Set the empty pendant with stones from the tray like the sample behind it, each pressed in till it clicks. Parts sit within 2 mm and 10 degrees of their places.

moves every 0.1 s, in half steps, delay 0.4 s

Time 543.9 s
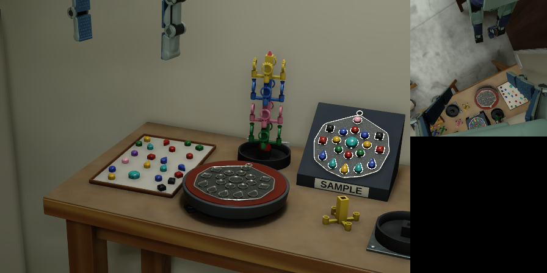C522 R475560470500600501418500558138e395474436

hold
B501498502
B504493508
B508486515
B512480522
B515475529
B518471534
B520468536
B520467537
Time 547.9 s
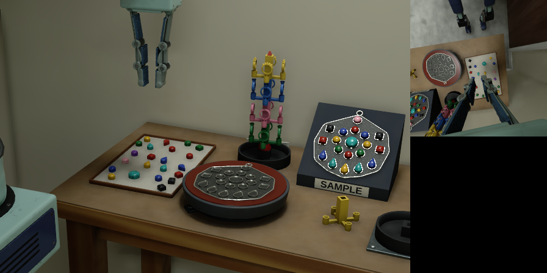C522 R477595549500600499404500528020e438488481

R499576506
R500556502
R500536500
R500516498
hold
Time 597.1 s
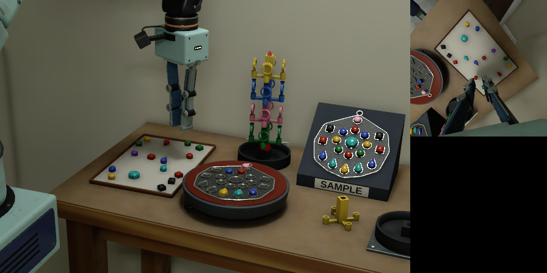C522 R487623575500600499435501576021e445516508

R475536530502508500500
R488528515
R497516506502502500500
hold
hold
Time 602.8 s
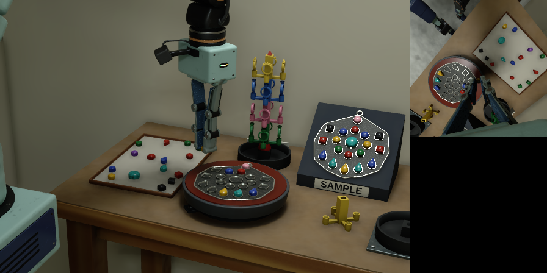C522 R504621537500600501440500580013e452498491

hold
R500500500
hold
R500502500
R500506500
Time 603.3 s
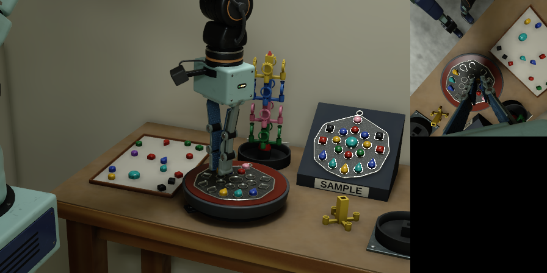C522 R510626527500600500439500580013e456499489

R500512500
R500512500
R500508500500500500510
R500502500500500500508
hold
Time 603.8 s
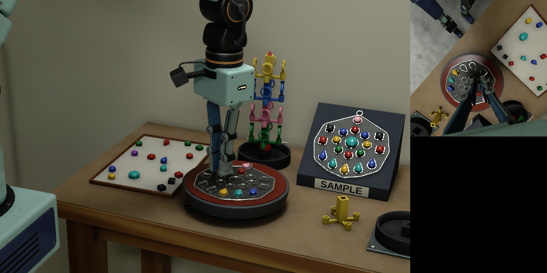C522 R510627527500600500439500580013e456499489

hold
hold
R500492502
R500484500500500500479
R500486500
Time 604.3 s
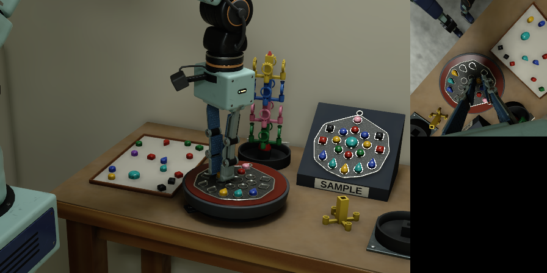C522 R510628527500600500439500580021e457500490

hold
R500500500
R500502500
R500516500
R500530500
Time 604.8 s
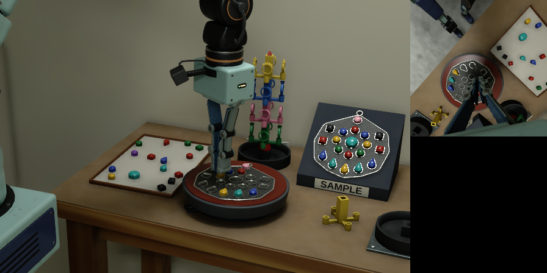C522 R510626528500600500439500580000e456499489

R500524498
R500524500
hold
hold
R500504500
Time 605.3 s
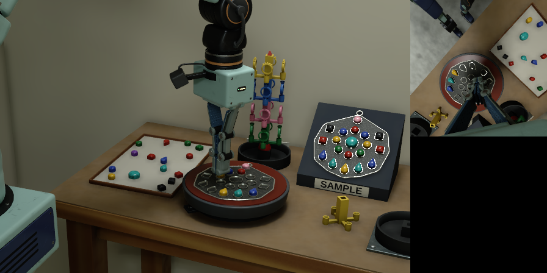C522 R510627528501600500439500580000e457499489

R498486502500500500513
R486474517500494500500
R472472533500488500500
R458486558500482500500
R446496575500478500500
R439504582500474500500
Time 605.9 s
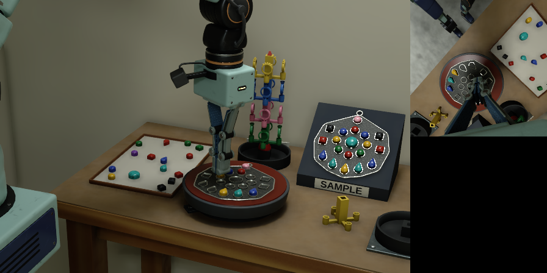C522 R510625528500600500439500579010e455498488

R439512580500474500500
R440522578500474500500
R442528574500474500500
R451534563502476500500
R465538549502478500500
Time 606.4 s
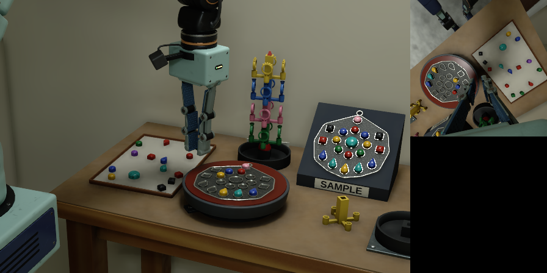C522 R498623544500600500426500567019e450500493

R479536528502482500500
R491528513502488500500
R498514504
hold
hold
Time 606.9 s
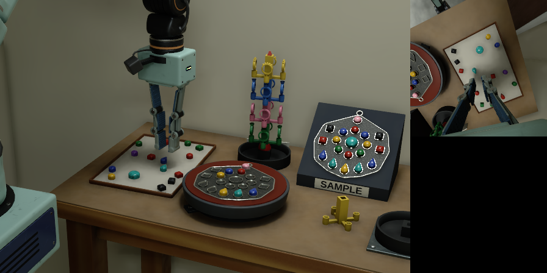C522 R483632563500600500412501547019e446510504

hold
R500512500
R500520500
R500518500
hold
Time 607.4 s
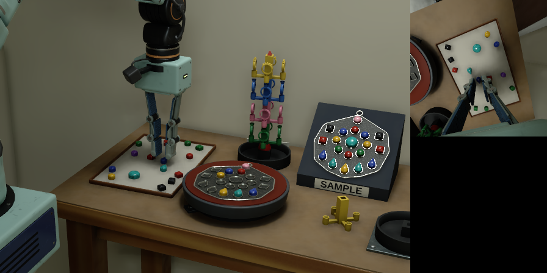C522 R482634564500600500410500544019e447511504

R500502500
R500502500500500500490
hold
hold
hold
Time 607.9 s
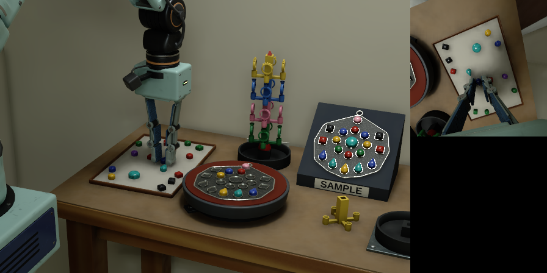C522 R482638564500600501410500544019e447512505

hold
R500498500498500500496
hold
R500500500
hold
hold
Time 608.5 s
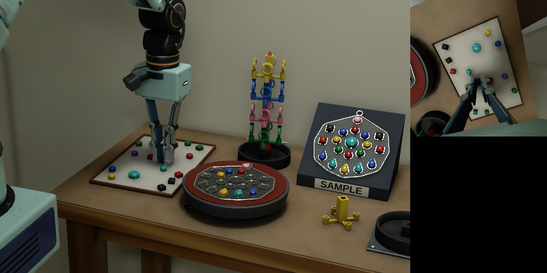C522 R482638564500600500410500544012e447512505

R500492500
R502480498
R505464488
R511454473
R524448444500498502500
R537452419
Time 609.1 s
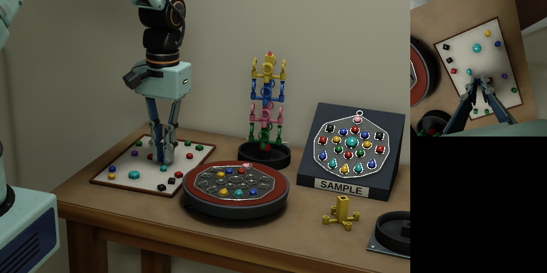C522 R482637564500600500410501544012e447512505

R542462406500498502500
R542474402500496500500
R543484400498496500500
R542494402
R539506414498498500500
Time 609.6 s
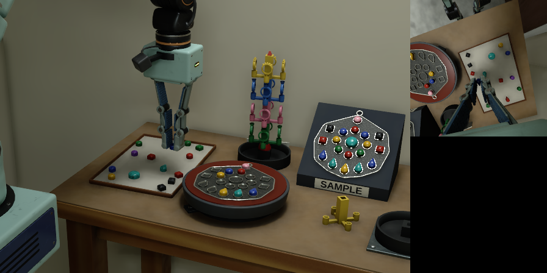C522 R489624550500600501410500543012e448501496

R532516429498496500500
R519520458
R510520479
R503514492
hold
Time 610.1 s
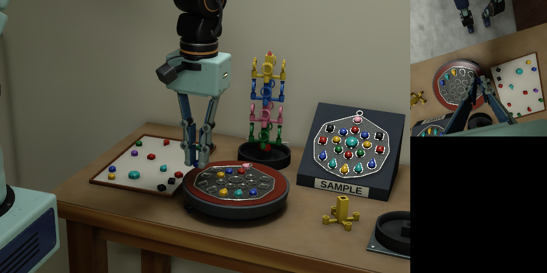C522 R501623522500600500408500540012e455492480

R500500500
hold
hold
R500506500
R500512500
R500512500
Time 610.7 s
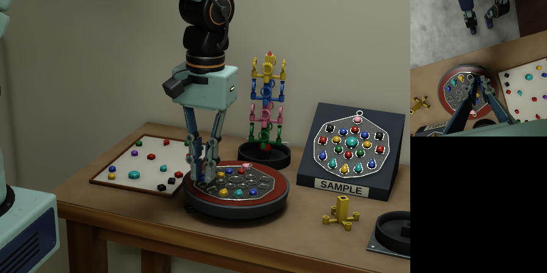C522 R502626519500600500408500539012e456493481

R500508500502500500510
R500504500502500500507
R500500500500500500500
hold
hold
R502492500
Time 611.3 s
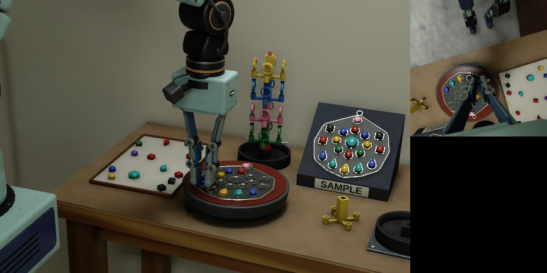C522 R502628519500600500408500539018e457493481

R500484500500500500481
R500486500
hold
hold
R500502500
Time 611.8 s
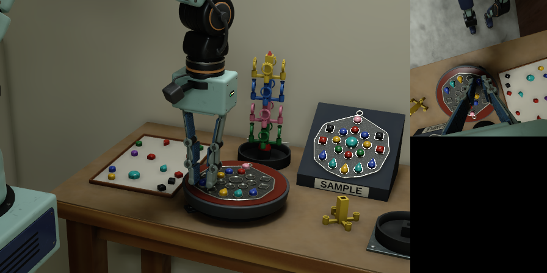C522 R502627519500600500408500539018e456493480

R500516500
R500530500e506516517
R500526500
hold
hold
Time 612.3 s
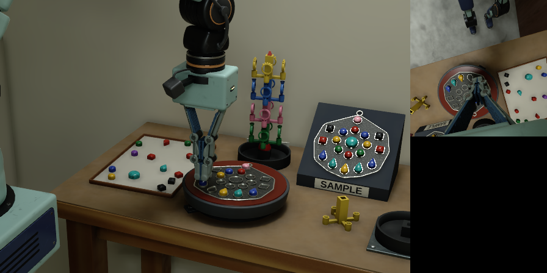C522 R502626519500600500408500539000e457493481

R500504500
R498484502498498500517
R487468511500496500500
R469462523500494500500
R452468539500490500500
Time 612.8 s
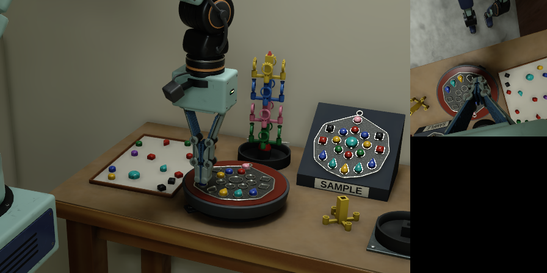C522 R502627519500600501408500539000e456493481

R438480552500486500500
R434510551500486500500
R441542546500486500500
R463560530500486502500
R482560514500486502500
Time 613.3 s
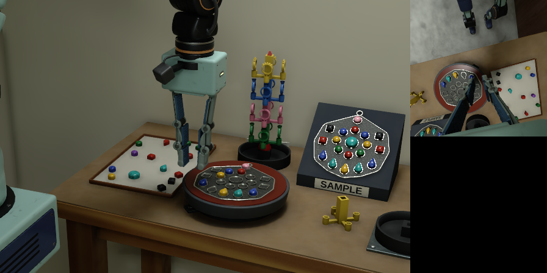C522 R494620526500600500406500533023e449490480

R494548503500490500500
R498530502502494500500
R498514500
R500504500
hold
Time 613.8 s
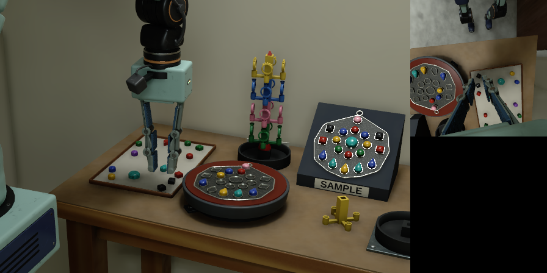C522 R483631534500600499402500522023e449495488

hold
R500512498
R502522498
R502518500
R500506502
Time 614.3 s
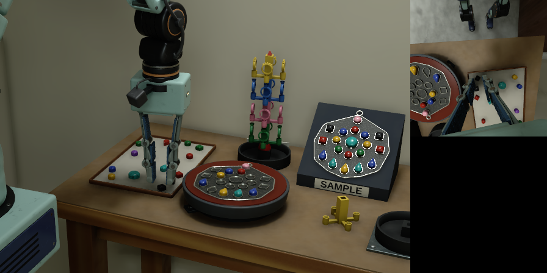C522 R483635535500600500402500519023e450497490

R498502500
hold
hold
R500500500500500500488
hold
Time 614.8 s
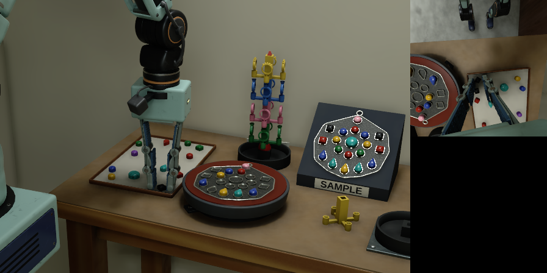C522 R483638535500600500402500519023e451499491

hold
hold
hold
hold
R500492500
R502480500
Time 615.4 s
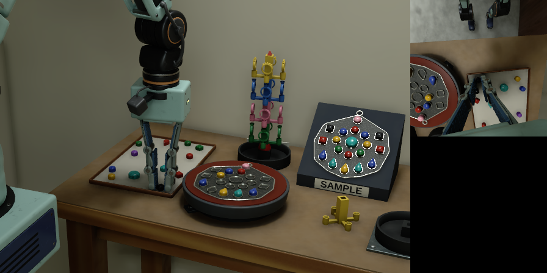C522 R483638535500600500402500519016e451499491

R504462498500494500500
R508446499500488500500
R525428495498482500500
R545418493498476500500
R570430489500472500500
R586454485500474500500
R600478484500474500500
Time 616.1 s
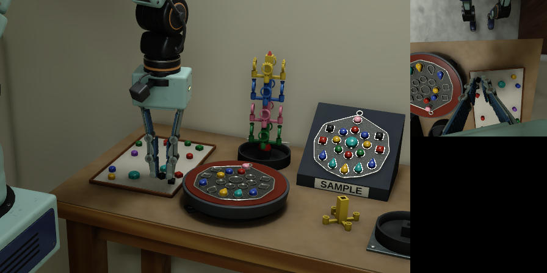C522 R484630534500600501401500515016e450495487

R602498483500474500500
R602516483500474500500
R596530484500474500500
R584540485500474498500
R562540488502478498500
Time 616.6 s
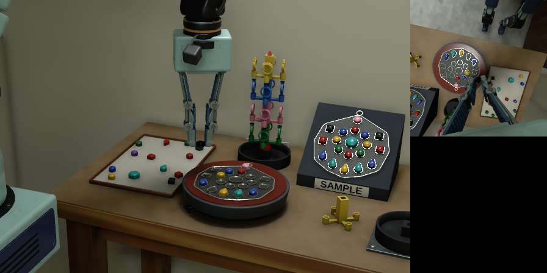C522 R503614531500600500400500490016e457492479

R537534494502484498500
R519526496500490498500e513516509
R506516499500494498500e501508508
R500504502
hold
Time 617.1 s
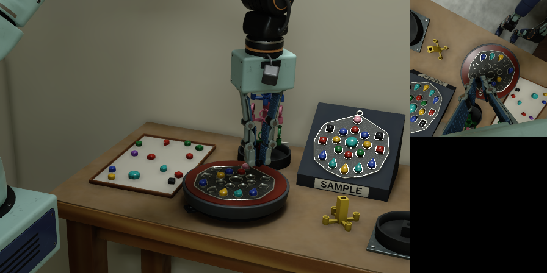C522 R527622527499600500406499467016e473502480

hold
R500506500
R500512500
R500512500
R498508500500500502510
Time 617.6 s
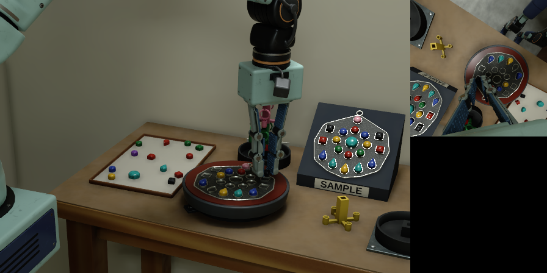C522 R530626526501600500407501462016e475505481

R500504500500500500508
hold
hold
R498500500
R498492500
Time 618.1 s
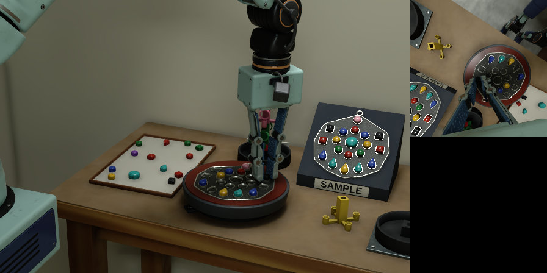C522 R529628526500600500407500462017e475506482

R500484500
R500486500
hold
R500500500
R500500500500500500476
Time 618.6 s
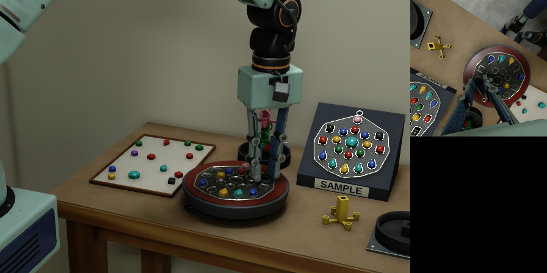C522 R529627526500600500407500462024e475505481

hold
hold
hold
R500502500
R500516500
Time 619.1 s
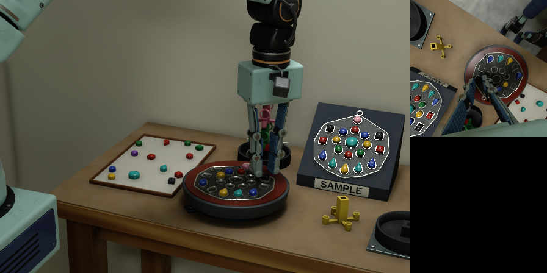C522 R529626526500600500407500462010e474505481

R500530500
R500524500
R500524500
hold
hold
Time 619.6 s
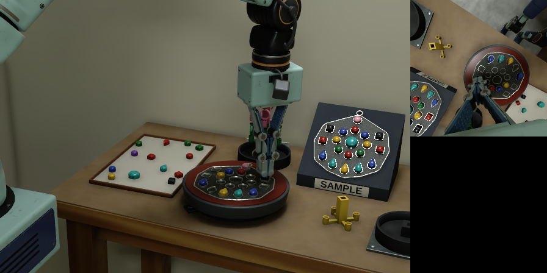C522 R530627526501600500407501462000e475505481

R500504500
R498484500500500502513
R489466505500498502500
R477456512500496500500
R453464527500492500500
R432476539500490500500
